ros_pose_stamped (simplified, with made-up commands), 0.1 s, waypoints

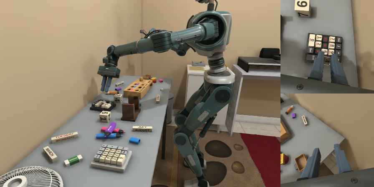R 535 -265 209, 43 63 -64, 82 -57 0, 29. L 557 435 96, 11 50 -86, 98 -21 0, 15. Base. Camera 163 1322 426, 21 -91 -35, -98 -22 0
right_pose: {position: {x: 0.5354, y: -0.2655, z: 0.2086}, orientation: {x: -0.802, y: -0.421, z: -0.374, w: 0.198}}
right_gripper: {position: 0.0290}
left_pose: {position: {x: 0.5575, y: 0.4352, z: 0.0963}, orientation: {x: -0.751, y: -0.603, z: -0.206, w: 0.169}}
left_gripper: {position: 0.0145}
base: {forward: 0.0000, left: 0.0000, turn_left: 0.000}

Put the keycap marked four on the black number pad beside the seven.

right_pose: {position: {x: 0.5355, y: -0.2655, z: 0.2085}, orientation: {x: -0.802, y: -0.422, z: -0.373, w: 0.198}}
left_pose: {position: {x: 0.5571, y: 0.4390, z: 0.0973}, orientation: {x: -0.727, y: -0.633, z: -0.200, w: 0.177}}
left_gripper: {position: 0.0100}
base: {forward: 0.0000, left: -0.0001, turn_left: 0.000}
